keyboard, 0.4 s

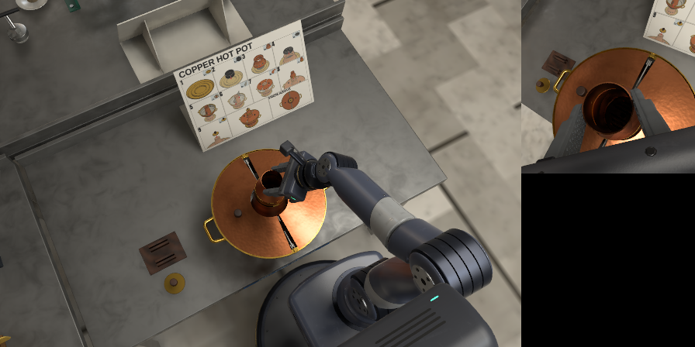R 59 1117 421, -56 81 19, 32 0 95, 53. Base. Camera 2195, 2 93 37, 100 -3 0

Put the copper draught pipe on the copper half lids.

> a1 f6 x10
